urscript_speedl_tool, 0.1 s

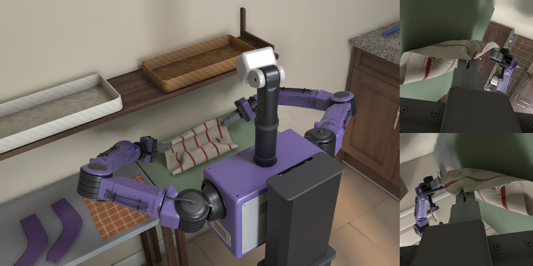R 50 1028 1463, -86 41 -30, 42 91 6, 2. L -204 1033 1316, 65 42 64, 24 -91 35, 2. Base. Camera 1135, -4 59 80, 100 6 0

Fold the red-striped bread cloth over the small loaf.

speedl(in_tool([-0.091, 0.021, -0.002, -0.11, -0.16, -1.31]), a=5) # right
rq_move(246) # right
speedl(in_tool([-0.079, -0.024, -0.009, 0.08, -0.20, 1.27]), a=5) # left
rq_move(246) # left
set_base([0.000, 0.000, 0.00])
